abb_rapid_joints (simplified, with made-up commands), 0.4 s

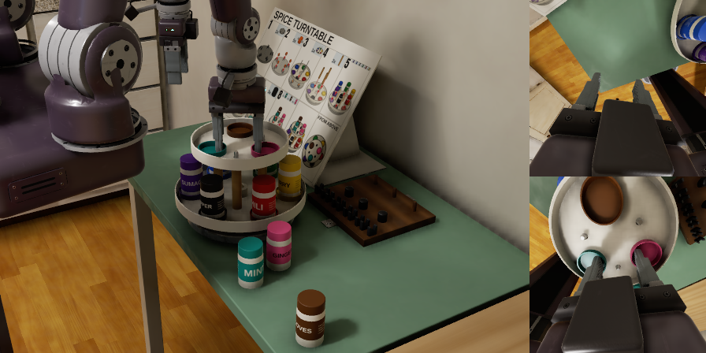R joints -15 15 36 113 5 14 -40, 353 -104 166, 3 3 -100, 77 -64 0, 59. L joints 1 23 21 110 0 26 -44, 410 197 200, 1 0 -100, -67 -74 0, 60. Torso joints 792. Base. Camera -275 -1000 704, 53 69 -48, 79 -61 0
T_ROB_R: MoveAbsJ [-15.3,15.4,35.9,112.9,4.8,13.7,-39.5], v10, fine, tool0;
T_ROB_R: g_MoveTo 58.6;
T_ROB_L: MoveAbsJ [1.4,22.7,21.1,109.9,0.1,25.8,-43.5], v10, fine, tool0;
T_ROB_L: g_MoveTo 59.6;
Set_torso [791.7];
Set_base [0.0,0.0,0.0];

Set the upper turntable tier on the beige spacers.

T_ROB_R: MoveAbsJ [-15.2,15.4,35.8,112.8,4.8,13.9,-39.7], v10, fine, tool0;
T_ROB_R: g_MoveTo 83.2;
Set_base [0.1,0.0,0.0];
